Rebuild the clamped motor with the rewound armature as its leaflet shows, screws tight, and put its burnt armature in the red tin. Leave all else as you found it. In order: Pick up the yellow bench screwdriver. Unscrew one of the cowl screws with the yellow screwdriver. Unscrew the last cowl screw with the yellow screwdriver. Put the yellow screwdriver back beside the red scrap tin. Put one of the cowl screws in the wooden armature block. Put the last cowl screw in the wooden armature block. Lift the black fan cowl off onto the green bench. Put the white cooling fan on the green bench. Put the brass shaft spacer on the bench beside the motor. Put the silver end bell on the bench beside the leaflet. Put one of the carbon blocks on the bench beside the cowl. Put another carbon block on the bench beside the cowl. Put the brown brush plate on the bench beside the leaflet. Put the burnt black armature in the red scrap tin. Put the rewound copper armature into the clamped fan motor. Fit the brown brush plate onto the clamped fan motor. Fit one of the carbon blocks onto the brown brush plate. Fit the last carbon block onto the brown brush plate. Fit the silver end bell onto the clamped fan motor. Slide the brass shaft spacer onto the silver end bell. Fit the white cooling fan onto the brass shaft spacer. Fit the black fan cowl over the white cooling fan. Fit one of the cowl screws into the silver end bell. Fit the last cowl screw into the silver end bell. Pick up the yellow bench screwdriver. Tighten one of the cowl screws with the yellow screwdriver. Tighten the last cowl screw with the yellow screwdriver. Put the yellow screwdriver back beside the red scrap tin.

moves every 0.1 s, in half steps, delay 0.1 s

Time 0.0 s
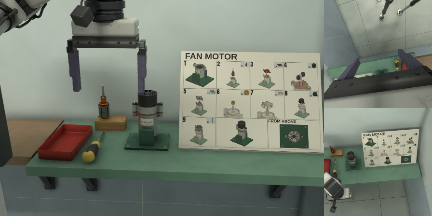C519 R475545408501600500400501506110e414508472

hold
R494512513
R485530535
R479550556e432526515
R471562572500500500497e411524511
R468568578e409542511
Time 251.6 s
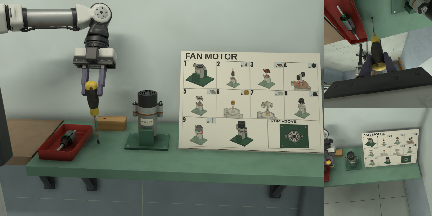C519 R453572482495582443600500491032e374522472

R499510508482500501500e526500508
R499510506490500502500e515500504
R500506502496500501500e509500503
R500508500e504500501
hold
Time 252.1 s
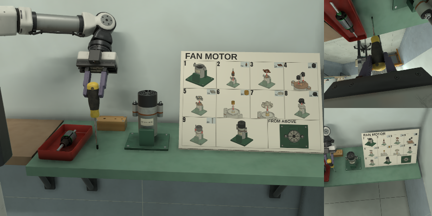C519 R453573484494574433600500491032e381522474

hold
R500506498500500500509
R500504498
hold
R500506498504500499500
R500506500508500501500
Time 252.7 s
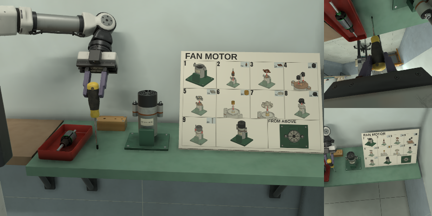C519 R453573483494574433600500491033e380521474

R500506502514500500500
R498508502522500498509
R498508502530500499500
R500508502538500498500
R501508504542500497500
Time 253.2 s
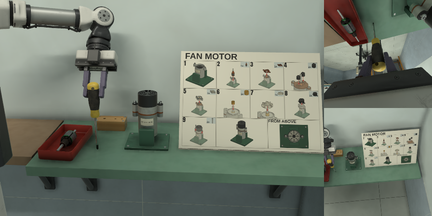C519 R453574484496587451600500491034e376515471

R501506504544500497500
R500506502546500496500e466470477
R500504502546500496500e465486482
R501504504542500497500e470502489
R501504504534500498500e477512494
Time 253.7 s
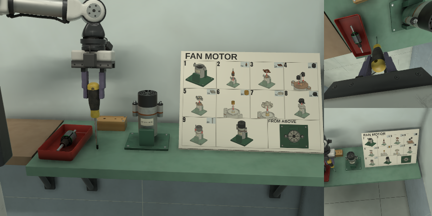C519 R454574484499599489600500491033e367509466

R500502502524500498500
hold
R500502500504500499500
hold
hold
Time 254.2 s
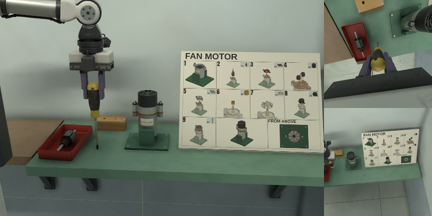C519 R454575485500600500600500491033e365509465

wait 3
R500474502500492500490
R502442502500478500500e502490498
R507412503500454502500e508488501
R511400504500432502500e517488503
R522396511500420500500e530468499
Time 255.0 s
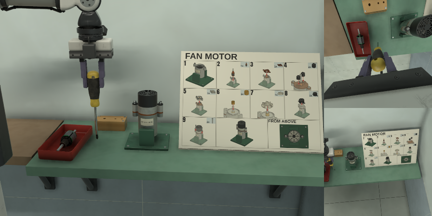C519 R454561485500600501599500516033e367506465

R533398515500418500500e543464501
R550406522500418500500e564464508
R564420530500418500500e578458505
R579440536500418500500e593476513
R585460539502420502500e600492516
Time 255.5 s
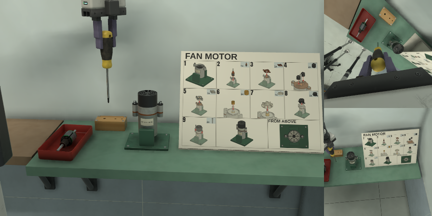C519 R465538490500600500566500575032e380498465

R572482533502436502500
R553492524502456500500
R527498514502476498500
R509500505
hold
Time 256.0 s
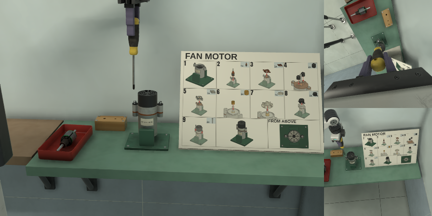C519 R481532497500600500521500598032e398496467

hold
hold
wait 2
R502526500
R502550498
R500550498
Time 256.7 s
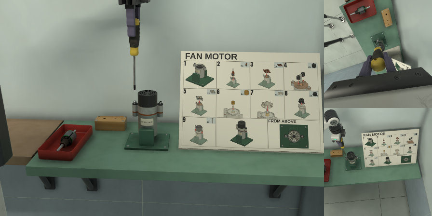C519 R482536497500600500521500598032e397498468

R500534500500508500500
R500518498500550500500
R502506498500594500500
R500506500498616500500
R500506500498622500500
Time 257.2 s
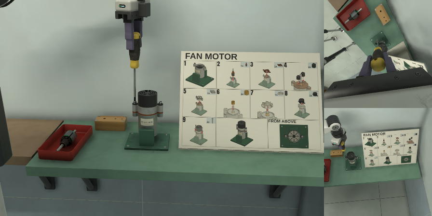C519 R481541496500600501562499578032e397503470

R500506500498622500500
R500506500498622500500e502532512
R500506500498622500500
R500506500498622498500
R498506500498620498500e494504501
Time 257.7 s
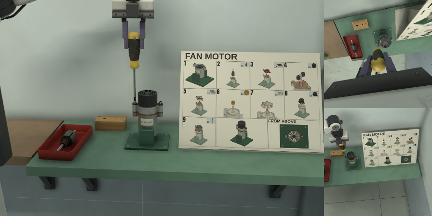C519 R481542496499600501597501477032e398509473

R500506500498622498500
R500506500498622500500
R500506500498622500500e498500500
R500506502498622498500
R500506502498622498500
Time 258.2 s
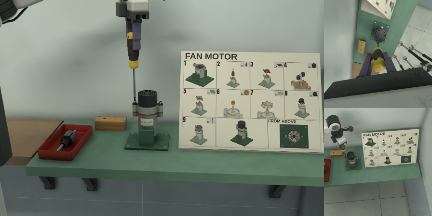C519 R481542496500600501522501402032e397509473

R500506502498622500500e500502500
R500506502498622500500e497492496
R500506500498620498500
R502506502498620498500e500498500
R502506502498622500500
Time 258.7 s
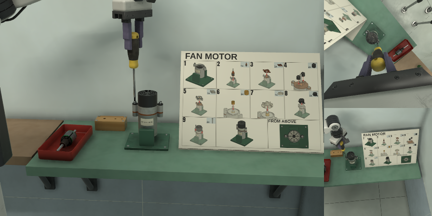C519 R481542497500600501429500429032e397510473

R502506500498622500500
R502506500498622500500e500500500
R502506500498614498500e497490496
R500506500498572498500
R502504500498528500500
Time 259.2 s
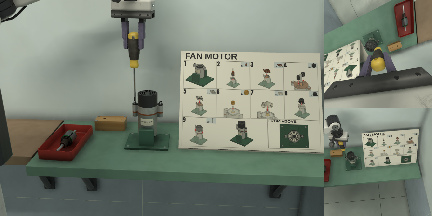C519 R481542497500600501407500538032e398509473

hold
hold
R500492500500450498500
R500484500500400498500
R500484500500380500500
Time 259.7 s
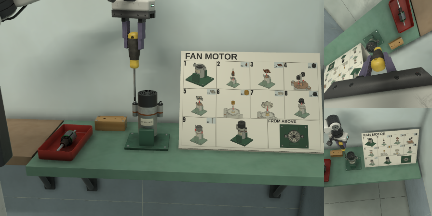C519 R481541497500600500402500519032e398506472

R498494498500380500500
R498502500500380500500
R498506500500380500500
R500502500500380500500
R500500498500380500500e497492496
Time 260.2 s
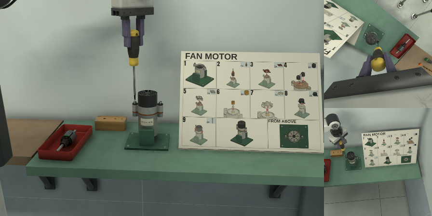C519 R481540497500600500440500420032e397500469

R500500498502380500500
R500502498500380500500e498502502
R500498498500380500500e500502502
R502498500500380500500e502502502
R502500500500378502500e502498498
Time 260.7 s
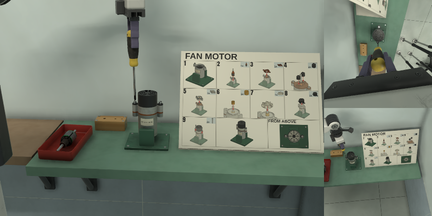C519 R481540496500600500546500411032e396499469

R502500500500378500500e502496498
R500500500502380500500e498502500
R500500500502380502500e502502502
R500500500500380502500e505506503
R502500500500380500500
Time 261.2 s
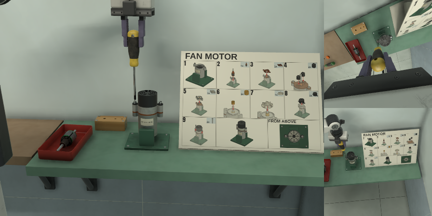C519 R481540496500600501600500503032e397500469

R502500500500380500500e500498498
R500498500500378500500e500500500
R500502502500378500500
R498504502500388500500
R500506500500430500500
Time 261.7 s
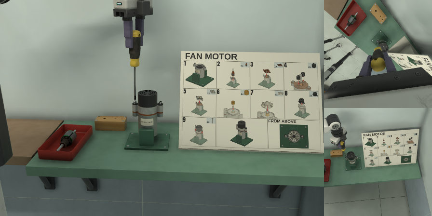C519 R482541497500600500541500591032e397497468

R500510500500482500500
R500508500500546500500
R500506498498596500500
R500504500498618500500
R500504498498620500500
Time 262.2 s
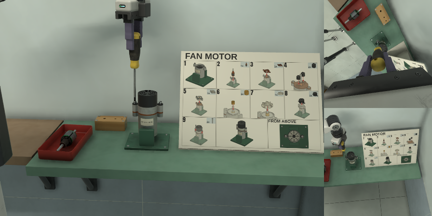C519 R481542497500600500563500578032e397500469

R500504498498622500500
R500504500498622500500
R498504500498622498500
R498504500498622498500
R500504500498622498500
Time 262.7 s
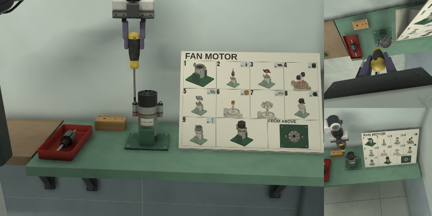C519 R481542496500600501597500478032e397506472

R500504500498622500500
R500504500498622498500
R498504500498624498500e496508503
R500504502498624498500e496496499
R500504502498622500500
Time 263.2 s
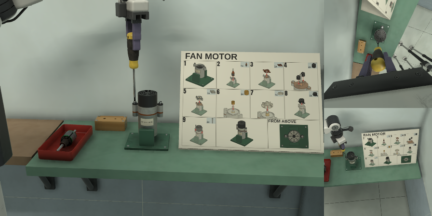C519 R481542496500600501522501402032e397509473

R500504502498622500500e500506502
R500504502498622498500e496500499
R500504500498622498500
R502504500498622500500e500502500
R502504502498622500500e500496498
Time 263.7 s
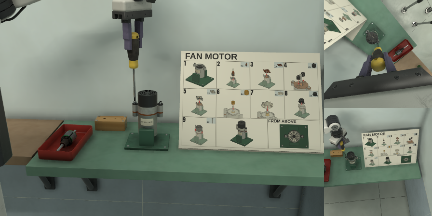C519 R481542497500600501422500438032e398509473

R502504502498622500500
R502504500498622498500e500506502
R502504500498614498500e496496499
R500504500498574498500
hold
